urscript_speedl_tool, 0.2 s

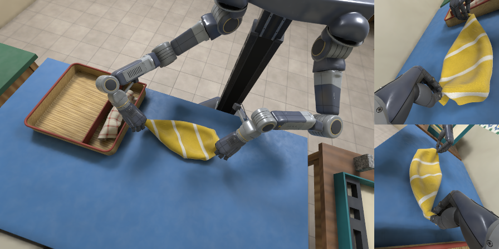R -146 758 367, 0 100 0, 78 0 -62, 0, tips 16 37 125, 21 51 126, 5 46 125, -13 47 122, -27 49 109. L 209 738 251, 0 100 0, 87 0 49, 0, tips 14 -36 124, 21 -48 125, 5 -47 125, -13 -47 122, -28 -49 109. Base. Camera 817, 8 89 44, 100 -9 0

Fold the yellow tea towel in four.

speedl(in_tool([0.053, 0.035, -0.170, 0.00, 0.00, 0.09]), a=5) # right
rq_move(255) # right
set_thumb([0.000, 0.000, 0.000]) # right
set_index([0.000, 0.000, 0.000]) # right
set_middle([0.000, 0.000, 0.000]) # right
set_ring([0.000, 0.000, 0.000]) # right
set_little([0.000, 0.000, 0.000]) # right
speedl(in_tool([-0.010, 0.059, -0.142, -0.01, -0.01, 0.08]), a=5) # left
rq_move(255) # left
set_thumb([0.000, 0.000, 0.000]) # left
set_index([0.000, 0.000, 0.000]) # left
set_middle([0.000, 0.000, 0.000]) # left
set_ring([0.000, 0.000, 0.000]) # left
set_little([0.000, 0.000, 0.000]) # left
set_base([0.000, 0.000, 0.00])
